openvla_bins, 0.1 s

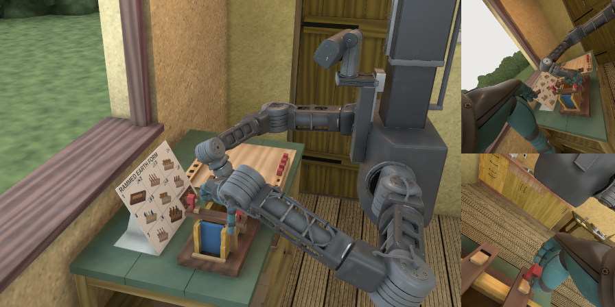R 35 175 1573, -3 88 47, 95 17 -26, 30, tips 15 24 124, 23 69 125, 6 70 126, -10 40 64. L -22 145 1174, -11 74 66, 38 64 -66, 96, tips 15 12 123, 21 -106 124, 4 -106 125, -13 -107 122. Base. Camera 1104, 0 -89 -46

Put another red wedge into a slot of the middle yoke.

129 120 127 128 129 128 81 128 128 128 128 128 128 128 128 128 128 128 128 128 128 128 128 128 128 255 128 128 128 128 128 128 128 128 128 128 128 128 128 128 128
